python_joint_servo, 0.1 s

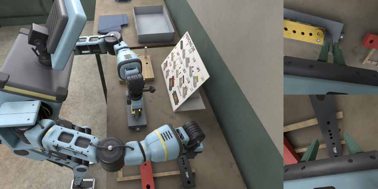R joints 116 30 -87 45 87 -89 -74, 676 -338 889, 0 0 -100, 100 0 0, 66. L joints 125 -2 -94 79 96 -87 80, 481 -86 931, 1 0 -100, 1 -100 0, 13. Torso joints 383. Base. Camera 446 -709 1757, 7 66 -75, 99 -11 -1
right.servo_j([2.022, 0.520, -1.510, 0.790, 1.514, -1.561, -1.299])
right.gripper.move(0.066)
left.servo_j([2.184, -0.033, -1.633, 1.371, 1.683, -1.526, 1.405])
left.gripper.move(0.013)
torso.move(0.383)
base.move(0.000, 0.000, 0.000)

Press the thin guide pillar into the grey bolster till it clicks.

left.servo_j([2.183, -0.037, -1.634, 1.367, 1.686, -1.532, 1.404])
left.gripper.move(0.032)
